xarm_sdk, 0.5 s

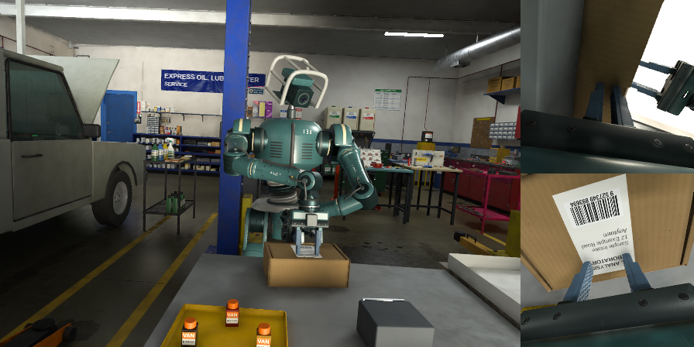R 563 22 898, 14 1 -99, -6 100 0, 46. L 431 12 857, 97 6 -25, 25 2 97, 12. Base. Camera 1568 -148 1243, -99 2 -12, 1 100 5
right.set_servo_cartesian([563.3, 22.2, 898.4, 179.9, 7.8, -176.3])
right.set_gripper_position(356)
left.set_servo_cartesian([430.7, 11.9, 856.8, 104.3, 0.1, 93.8])
left.set_gripper_position(93)
base.move(0.0, 0.0, 0.0)

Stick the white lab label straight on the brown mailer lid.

right.set_servo_cartesian([520.0, 20.1, 892.7, 180.0, 7.1, -176.3])
left.set_servo_cartesian([433.2, 12.4, 856.6, 104.5, 0.1, 93.8])
base.move(0.0, -0.1, 0.0)
